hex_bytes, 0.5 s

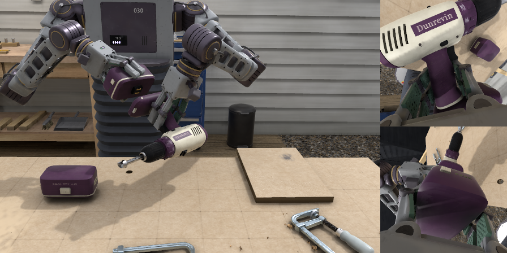R -163 238 949, 80 54 -26, -45 83 33, 79. L -66 319 883, -42 90 10, -67 -23 -71, 45. Camera 1324, 1 36 93, 100 -2 0

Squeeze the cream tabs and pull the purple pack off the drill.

7ED8037C98008008005FE800800800800800800ABF
